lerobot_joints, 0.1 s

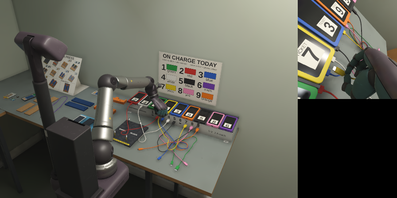R joints -28 53 -39 66 -3 78 94, 611 -23 889, -13 6 -99, -12 -99 -5, 0, tips 17 39 107, 19 52 108, 7 45 66, -10 42 59, -22 41 53. Torso joints 594. Base. Camera -618 -636 1802, 76 43 -49, 49 -87 0
{"j1.pos": -28.0, "j2.pos": 53.3, "j3.pos": -38.9, "j4.pos": 66.3, "j5.pos": -3.1, "j6.pos": 78.5, "j7.pos": 94.2, "grip.pos": 0, "thumb_x.pos": 16.8, "thumb_y.pos": 39.4, "thumb_z.pos": 107.0, "index_x.pos": 19.4, "index_y.pos": 52.2, "index_z.pos": 108.4, "middle_x.pos": 6.7, "middle_y.pos": 44.6, "middle_z.pos": 65.7, "ring_x.pos": -9.8, "ring_y.pos": 41.9, "ring_z.pos": 58.6, "little_x.pos": -22.0, "little_y.pos": 41.1, "little_z.pos": 52.8, "t1.pos": 594.4, "forward.pos": 0.0, "left.pos": 0.0, "turn_left.pos": 0.0}

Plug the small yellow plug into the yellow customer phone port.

{"j1.pos": -28.0, "j2.pos": 53.4, "j3.pos": -38.8, "j4.pos": 66.3, "j5.pos": -3.0, "j6.pos": 78.3, "j7.pos": 94.2, "grip.pos": 0, "thumb_x.pos": 19.9, "thumb_y.pos": 58.2, "thumb_z.pos": 93.7, "index_x.pos": 23.0, "index_y.pos": 34.2, "index_z.pos": 94.8, "middle_x.pos": 6.8, "middle_y.pos": 44.8, "middle_z.pos": 65.5, "ring_x.pos": -9.8, "ring_y.pos": 42.0, "ring_z.pos": 58.2, "little_x.pos": -21.4, "little_y.pos": 41.2, "little_z.pos": 52.2, "t1.pos": 594.5, "forward.pos": 0.0, "left.pos": 0.0, "turn_left.pos": 0.0}
